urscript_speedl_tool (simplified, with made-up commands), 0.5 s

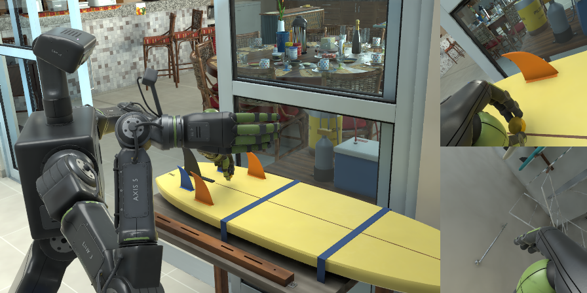R 45 275 931, 73 13 68, 69 -11 -72, 96, tips 15 -12 123, 21 106 124, 4 106 125, -13 107 122, -28 104 102. L -4 748 1791, 15 97 17, -25 20 -95, 19, tips 15 -29 124, 24 -62 125, 6 -64 125, -10 -43 56, -22 -41 51. Base. Camera 1630, -2 33 94, 100 5 0

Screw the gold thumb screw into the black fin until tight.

right: speedl(in_tool([0.001, -0.002, 0.001, 0.00, 0.00, 0.00]), a=5)
right: rq_move(0)
right: set_thumb([0.000, 0.000, 0.000])
right: set_index([0.000, 0.000, 0.000])
right: set_middle([0.000, 0.000, 0.000])
right: set_ring([0.000, 0.000, 0.000])
right: set_little([0.000, 0.000, 0.000])
left: speedl(in_tool([-0.160, -0.100, 0.029, -0.34, -0.18, -0.20]), a=5)
left: rq_move(244)
left: set_thumb([0.000, 0.000, 0.000])
left: set_index([0.000, 0.000, 0.000])
left: set_middle([0.000, 0.000, 0.000])
left: set_ring([0.000, 0.000, 0.000])
left: set_little([0.000, 0.000, 0.000])
set_base([0.000, 0.000, 0.000])
